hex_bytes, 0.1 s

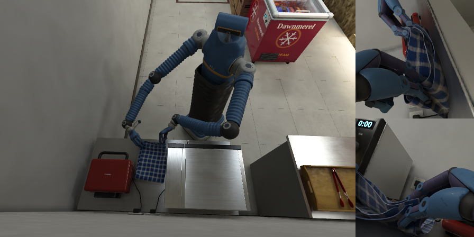R -283 1326 480, 65 51 -57, 6 -78 -62, 4, tips 14 28 144, 24 45 143, 6 47 143, -11 43 138. L -109 1318 471, 0 46 -89, 96 26 13, 0, tips 18 -38 144, 25 -51 143, 5 -41 141, -10 -35 58. Camera 2267, 0 88 48, 100 0 0

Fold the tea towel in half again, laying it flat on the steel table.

8037D08017F57E37BDFFF80080080080080080080080080080080080082A81480281E7F07FFFFF800800800800800800800800800800800800
